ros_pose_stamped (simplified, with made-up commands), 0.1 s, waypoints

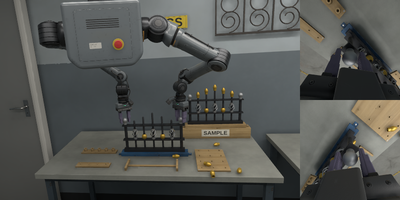R 234 -399 999, 0 0 -100, -84 -54 0, 43. L 322 -50 999, 0 0 -100, 36 -93 0, 43. Base. Camera -1088 -66 1468, 97 -11 -24, -12 -99 -6
right_pose: {position: {x: 0.2343, y: -0.3990, z: 0.9992}, orientation: {x: -0.878, y: 0.479, z: 0.000, w: 0.001}}
right_gripper: {position: 0.0427}
left_pose: {position: {x: 0.3217, y: -0.0501, z: 0.9994}, orientation: {x: -0.983, y: -0.184, z: 0.001, w: 0.001}}
left_gripper: {position: 0.0426}
base: {forward: 0.0000, left: 0.0000, turn_left: 0.000}

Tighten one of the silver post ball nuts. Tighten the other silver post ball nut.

right_pose: {position: {x: 0.2342, y: -0.3988, z: 0.9996}, orientation: {x: -0.980, y: 0.201, z: 0.001, w: 0.001}}
left_pose: {position: {x: 0.3216, y: -0.0509, z: 1.0006}, orientation: {x: -0.888, y: -0.460, z: 0.001, w: 0.000}}
base: {forward: -0.0002, left: -0.0001, turn_left: -0.001}
